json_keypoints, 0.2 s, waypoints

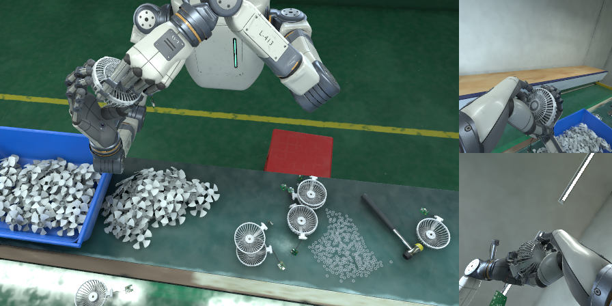R 433 -110 574, -14 74 65, 0 -66 75, 78, tips 16 5 125, 22 98 125, 4 98 125, -13 92 122, -28 92 108. L 433 -102 586, 14 -74 -66, -94 11 -32, 56, tips 15 2 124, 15 -93 126, 6 -45 63, -10 -43 56, -22 -42 51. Camera 797 164 1006, -50 -12 -86, -14 99 -5
{"right": {"points": [450.1, -199.5, 495.3, 432.7, -77.9, 536.6, 432.9, -142.5, 610.4], "thumb": [15.7, 4.9, 125.0], "index": [22.0, 98.4, 124.9], "middle": [3.7, 97.5, 125.3], "ring": [-12.6, 91.7, 121.9], "little": [-27.9, 92.3, 108.0]}, "left": {"points": [417.1, -13.4, 664.8, 397.6, -98.2, 573.8, 469.0, -106.8, 598.3], "thumb": [15.2, 2.4, 124.4], "index": [15.0, -92.6, 125.6], "middle": [6.2, -44.7, 63.0], "ring": [-10.0, -43.2, 55.6], "little": [-21.9, -41.9, 50.6]}}

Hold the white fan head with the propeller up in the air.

{"right": {"points": [450.2, -199.7, 495.6, 432.9, -83.0, 542.6, 433.0, -137.8, 605.2], "thumb": [19.2, 57.3, 110.8], "index": [20.3, 63.2, 124.0], "middle": [4.8, 77.5, 124.2], "ring": [-12.6, 86.9, 121.9], "little": [-28.0, 91.4, 108.7]}, "left": {"points": [416.4, -13.7, 664.7, 404.0, -99.3, 576.1, 461.1, -106.2, 595.6], "thumb": [15.6, -9.2, 125.9], "index": [15.5, -82.6, 126.6], "middle": [6.2, -44.7, 62.9], "ring": [-10.1, -43.5, 55.5], "little": [-21.2, -41.1, 51.2]}}
